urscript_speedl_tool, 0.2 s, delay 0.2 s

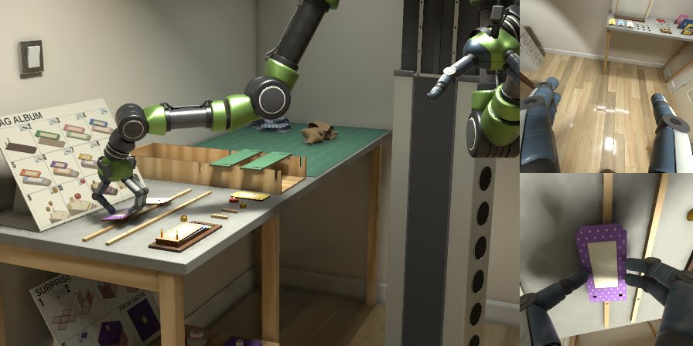R -343 524 1722, 16 99 -7, 93 -17 -32, 45, tips 0 -31 129, 12 31 131, -12 31 131. L 348 151 1116, -32 57 -76, -93 -1 38, 126, tips 0 75 145, 12 -74 147, -12 -74 147. Base. Camera 547, 0 24 97, 100 0 0

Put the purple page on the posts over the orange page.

speedl(in_tool([-0.038, 0.195, -0.012, 0.13, 0.02, 0.07]), a=5) # right
rq_move(194) # right
set_thumb([0.000, 0.010, -0.005]) # right
set_index([0.000, -0.005, -0.004]) # right
set_middle([0.000, -0.005, -0.005]) # right
speedl(in_tool([0.000, -0.002, 0.001, 0.00, 0.00, 0.00]), a=5) # left
rq_move(0) # left
set_thumb([0.000, 0.000, 0.000]) # left
set_index([0.000, 0.000, 0.000]) # left
set_middle([0.000, 0.000, 0.000]) # left
set_base([0.000, 0.000, 0.00])
